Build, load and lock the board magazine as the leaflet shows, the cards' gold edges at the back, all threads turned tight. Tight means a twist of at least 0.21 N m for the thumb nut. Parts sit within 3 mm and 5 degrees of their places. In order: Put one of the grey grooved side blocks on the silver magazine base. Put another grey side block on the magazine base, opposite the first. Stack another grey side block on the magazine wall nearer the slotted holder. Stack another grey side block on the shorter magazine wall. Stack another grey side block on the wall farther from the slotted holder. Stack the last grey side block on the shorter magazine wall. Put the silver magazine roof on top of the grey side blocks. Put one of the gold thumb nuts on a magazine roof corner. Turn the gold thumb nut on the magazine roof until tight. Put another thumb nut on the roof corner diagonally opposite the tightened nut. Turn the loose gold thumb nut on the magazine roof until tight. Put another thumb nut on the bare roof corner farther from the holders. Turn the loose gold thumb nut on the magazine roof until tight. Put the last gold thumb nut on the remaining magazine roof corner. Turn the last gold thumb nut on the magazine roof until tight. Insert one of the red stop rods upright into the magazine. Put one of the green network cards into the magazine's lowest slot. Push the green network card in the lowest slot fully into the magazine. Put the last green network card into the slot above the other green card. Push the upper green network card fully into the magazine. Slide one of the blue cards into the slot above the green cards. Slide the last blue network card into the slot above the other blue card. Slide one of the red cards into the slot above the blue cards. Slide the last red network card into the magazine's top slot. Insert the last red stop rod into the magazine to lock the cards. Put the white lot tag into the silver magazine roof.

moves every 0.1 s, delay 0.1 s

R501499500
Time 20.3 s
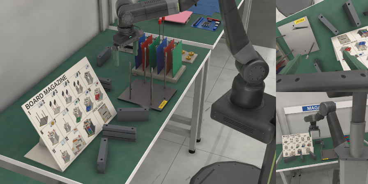C533 R488709629500600500435500424110e576622624

R501497500
R501490500e500491500
R502482500e500482500
R502476500e501478500
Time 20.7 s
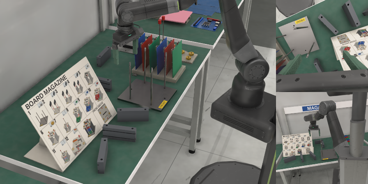C533 R488706629500600500435500424110e576621624

R501474501e501479500
R501476501e501479500
R502479500e500479500
R502478500e500479500
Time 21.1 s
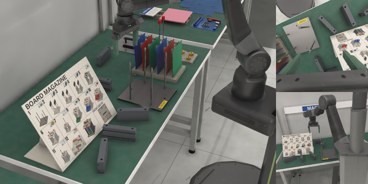C533 R488696629500600500435500424110e576611624

R501479500e500480500
R501482500e499481500
R501489500e498484500
hold
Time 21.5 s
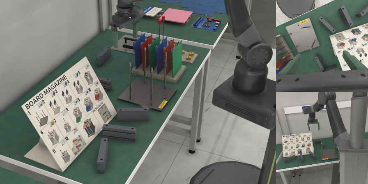C533 R488687629500600500435500424110e576602624

hold
hold
hold
hold
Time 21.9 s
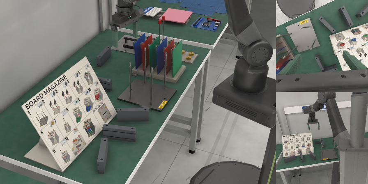C533 R488687629500600500435500424110e576600624

B503501500
B514504500
B529509500
R498501503 B542513500
B549515499
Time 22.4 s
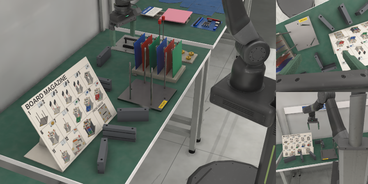C533 R483687631500600500435500424110e570600626

B550516499
B544514500
B533511500
B519506500
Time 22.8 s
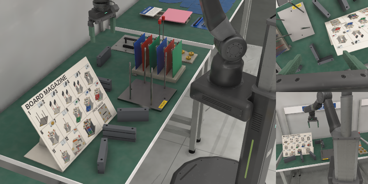C533 R461688641501600500435500424110e550600635

hold
hold
hold
hold
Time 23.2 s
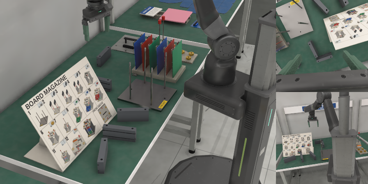C533 R458687643500600500435500424110e546600637

hold
hold
hold
R502503493500495500460
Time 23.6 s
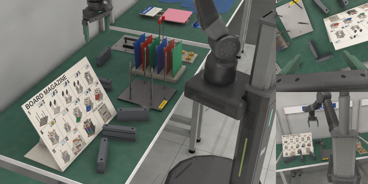C533 R457687643500600500435500424110e545600637

R503508484501489500460
R504516472501482499460
R505524463501475499460
R505531455502470499466
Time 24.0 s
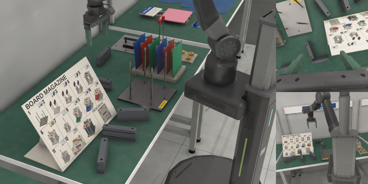C533 R458691636501600501448501415085e544601634

R506534449502466498500
R507537447501464498500
R507537447501465498500
R506537448501465497500
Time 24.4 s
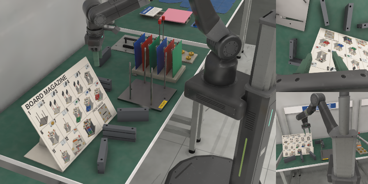C533 R460707614502600505496505400051e540605623

R505537448501465497500
R506537448501465498500
R507536447501465498500
R506536447501465497500
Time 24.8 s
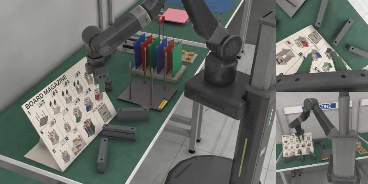C533 R462724590503600509548506413051e534614608

R506537448501465497500
R506537448501465497500
R506536448501466497500
R505533453501469497500
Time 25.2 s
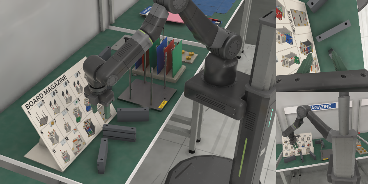C533 R464740567502599513587504451051e530627592

R505530460501472497500
R504523471501479498500
R502515482500487499500
R501507492
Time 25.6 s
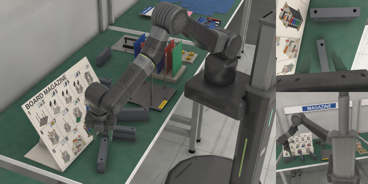C533 R466754548501599516600501491051e529640578

hold
hold
hold
hold
hold
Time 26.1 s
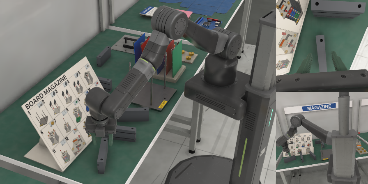C533 R467756546501599516600500495051e529642577

hold
R501499502
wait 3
R499506502
R499513503
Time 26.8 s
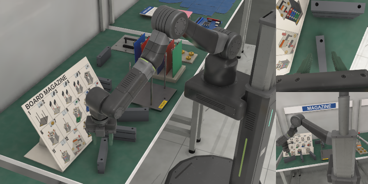C533 R467756546500599516600500495051e529642577

R499516503
R500515503
R501508502
R501502502
